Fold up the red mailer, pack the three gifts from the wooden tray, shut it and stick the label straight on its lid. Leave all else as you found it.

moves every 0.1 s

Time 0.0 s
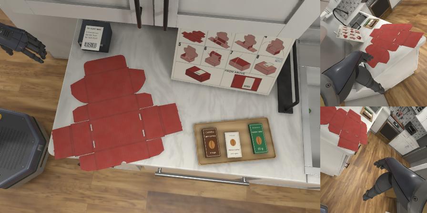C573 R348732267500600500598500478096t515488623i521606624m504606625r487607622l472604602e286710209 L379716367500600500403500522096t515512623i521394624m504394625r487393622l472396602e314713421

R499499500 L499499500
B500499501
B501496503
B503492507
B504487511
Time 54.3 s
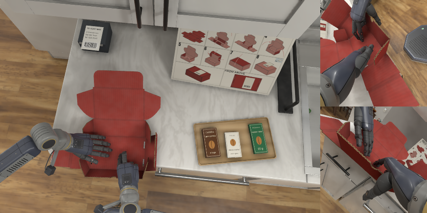C573 R465769271496597523483477596096t515488623i524606624m506607624r490540567l479539560e549718222 L423765289475597503403475505030t555396574i527356597m504347602r482355597l460377585e347710250

R501505500t500499500m500499502
Rm500498502
Lm504518516
Rm500496502
R500504501496500499500t500508501i500489501m500490501
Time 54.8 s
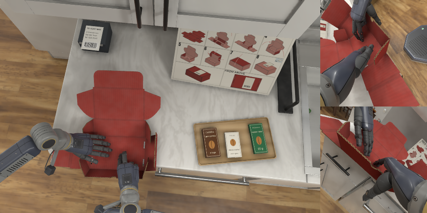C573 R465769271496597523483477596096t515487623i524606624m507608625r490540567l479539560e549719222 L423765289475597503403475505030t555396574i527356597m504347602r482355597l460377585e347710250

R500502503494500499500t500512501i500485501m500486500
R500501504492501499500t500503501i500485501 Lm505518516
R499501502491501499500t500497500i500486501m499486501
R499501501491500498500i500485501m499485501
R500502501491500498500m499486501
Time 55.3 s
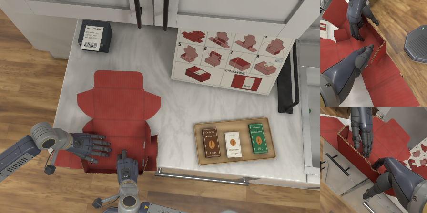C573 R465767274498599515483485597091t515490624i524593625m507598624r490540567l479539560e548715225 L423765290475597503403475505030t555396574i527356597m505347602r482355597l460377585e346710250

R500503501491500498500i500493501m499487501
R500503501491500498500t500499500i499493501m499487501
R500503500490500498500i499494500m499487501
R500504501490500498500i500495500e495490508 Lm503518516
R500504501491500498500
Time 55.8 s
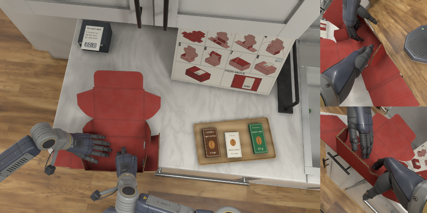C573 R464766276500600504483496598086t515488623i524587625m506592625r490540567l479539560e546710228 L423765290475597503403475505030t555396574i527356597m505346602r482355597l460377585e346710250

R500504501491501499500t500499500i500495500m500495500
R500505501491501499500m500495500 Lm503519516
R500505501491500498500m500495500
R499505502490500498500m500495501
R499505502490500498500m500495501
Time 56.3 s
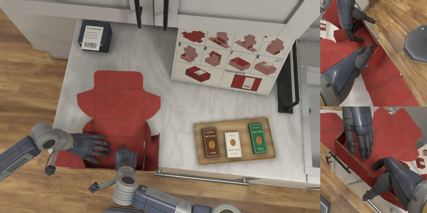C573 R464765277501600494483506598083t515487623i524582625m506587624r490540567l479539560e544708231 L423765289475597503403475505029t555396574i527356597m504347602r482355597l460377585e347710250

R500505501492500498500m500495501
R500506499t500512503i500497500m500498501 Lm504518516
Rt500528504i499490499m500491499r500500497l500500498
Rt501544503i498483498m499484498
Rt502543499i498480497m499481497r500500497l501500497
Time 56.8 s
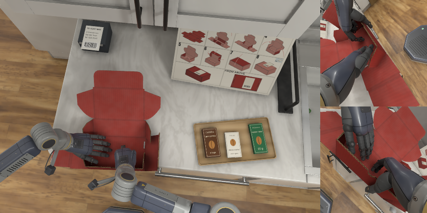C573 R464765277502600490483510598043t515515627i523571624m506574623r490540564l478539558e543707232 L423765289475597503403475505030t555396574i527356597m504347602r482355597l460377585e347710250

Rt502533496i499481496m499485496r500500497 L496501498
Rt502525491i499488497m500489497r500500497l501501498 L496488499m505518516
Rt503530485i498478496m500478496r500500497l501500498 L497473499498500505500
Rt501515492i499485500m500485500r500500497l500500498 L499460499498497502500m504512509e505475506
Rt500498499i501494502m500494502l500500498 L501458500496494498500m499489491e502480503
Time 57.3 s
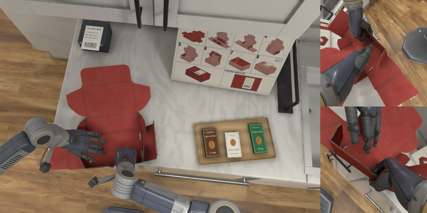C573 R464766278502599489483512598000t517535622i522549622m506550620r490540560l479540554e543707232 L422752290473596499404473502020t555396574i527356597m508366618r482355597l460377585e347703251

R500500496499500500500t499495501i501501502m500505504r500501497l500500498 L499471503493493493500m497485487e498495499
R500501497t499494501i501504502l500501498 L497485505491492489500m496484486e495507496
Rt499493501m500505502r500501498 L495493507490491487500m497492492
Rt500493502i501504502r500501499l500501499 L495496508490492487500m499496496
Rt500494501i501505502m500504502r500501501l500500501 L495498507490492487500
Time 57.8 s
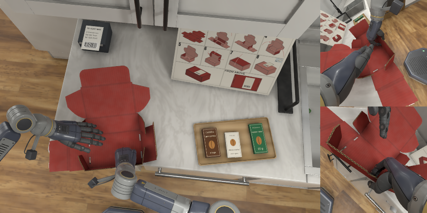C573 R464766278502599488484512598012t516525624i522549623m506555623r490541557l478541552e543707232 L421745293496598479401494490029t555396574i527356597m504347603r482355597l460377585e345706249

Rr500500502l500500502 L496499506491492487500
Rt500498500m501504502r500500503l501499503 L497501506491492487500
R500502498t500498500r500499503l501499503 L498502505490492487500
Ri501505502r500500503 L498503504490492487500e499517494
Rr500500503l500500502 L499506503490492487500e498517492
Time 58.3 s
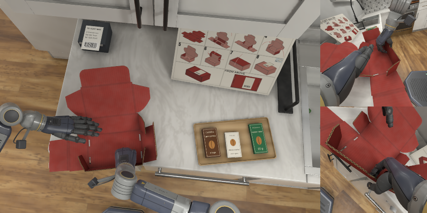C573 R464765278502599488484512598016t516522624i522550623m506556623r490541562l479540556e543707232 L420746295524590463405515474029t555396574i527356597m505347602r482355597l460377585e343717246

Rl500500502 L500508503491491487500
Rt500499500 L501509502491491488500
Rr500499501 L503510501490492487500
Rl500500501 L504512500490492487500
L504514499491492487500
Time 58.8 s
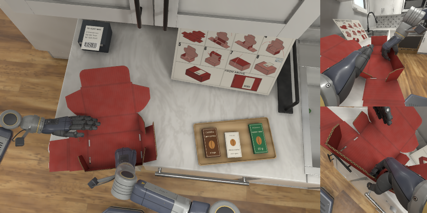C573 R464765278502599488484512598017t516521624i522550623m506556623r491540564l479540558e543707232 L423751296551572454416531455029t555396574i527356597m505347602r482355597l460377585e344729240

Rr499500501 L503513497493493490500
L502512493496496495500
L501510490
L501510489
L500508489501501500500e496504493
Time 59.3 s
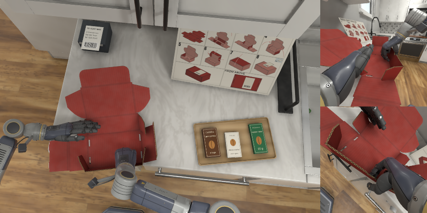C573 R464765278502599488484512598017t516521624i522550623m506556623r490540565l478540558e543707232 L423756292559566453421535449029t555396574i527356597m505347602r482355597l460376584e344738234

L498506488503502501500
L497506487506505502500l500502502
L497508488510506503500l500503503
L498510490513506503500l500503504
L499511491514506503500
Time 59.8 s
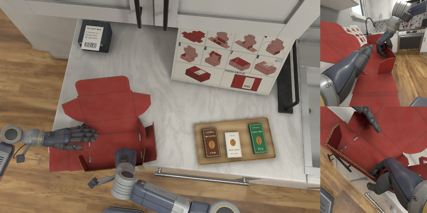C573 R464765278502599488484512598017t516521624i522550623m506556623r490540565l478540558e543707232 L421759287553576463416541463029t555396574i527356597m505347602r482355597l461376584e341740230

L499511492514506503500l499502503
L499512492514506502500l499503503e498503493
L500512493514505502500
L500513494515505502500
L501513495515506502500l499502502
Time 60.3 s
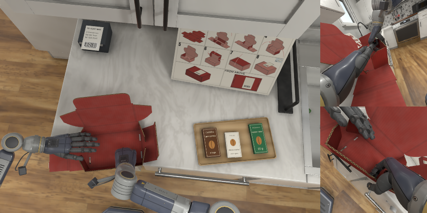C573 R464765278502599488484512598018t516521624i522550623m506556623r490540565l478540558e543707232 L420765285549586484413547484029t555396574i527356597m505347602r482355597l460378585e340743225

L500513495515505502500
L500514496515505501500
L500515497515505501500t499500501e501507492
L501515497513505502500t500501503
L503514497507503503500
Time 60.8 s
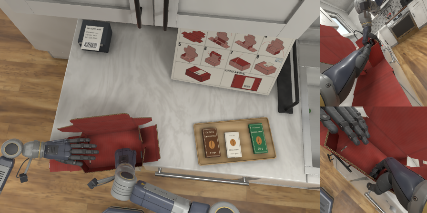C573 R464765277502599489484512598019t516520624i522551624m506557623r490540565l478540558e543707232 L420768285550587502413550503024t549391569i527356597m505347602r482355597l460378586e340747220

Lt506505506
Lt508507507
Lt507507508
Lt509508509l500501502
Lt507507510
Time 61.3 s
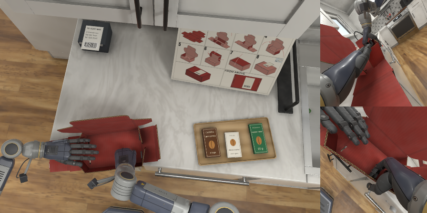C573 R464765277502599489484511598019t516520624i522551624m506556623r490540565l478540558e543707232 L420768285551586502414551503026t550392570i527356597m505347602r482355597l460377585e341747219

Lt508508510l500501502
Lt508508507l500501501
Lt504503501l500501501
Lt502501501
Lt502500499l500498497
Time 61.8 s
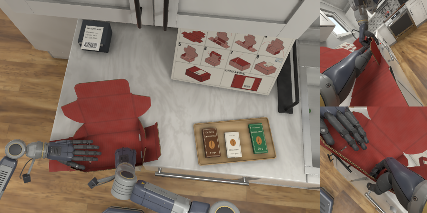C573 R464765278502599488483512598019t516520624i522550623m506556623r490540565l478540558e543707232 L421771284547588503412547504034t558400579i527356597m505347602r482355597l460381589e341748219

Lt500499499
Lt502499497l500497496
Lt501498497
Lt500498497
R500500499i500502501m500501501 Lt499498497
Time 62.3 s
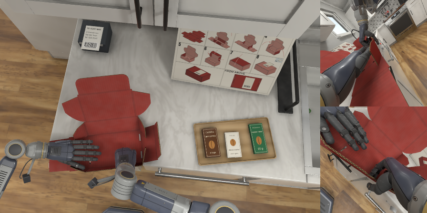C573 R464765277502599488483512598019t516520624i522550624m506556624r490540565l478540558e543707232 L420771285547588503412547504031t558398576i527356597m505347602r482355597l461380589e341747219

R500496498t500499500i500501500m500501500 Lt499498497
R500492496504500501500t500498500i500502500m500502500 Lt498498498
R500489493511501502500t500496500i500502500m500503500e507496494 Lt499499500
R501489491515502502500t500495500i500504500m500504500
R501490491515502502500i501513501m500511501
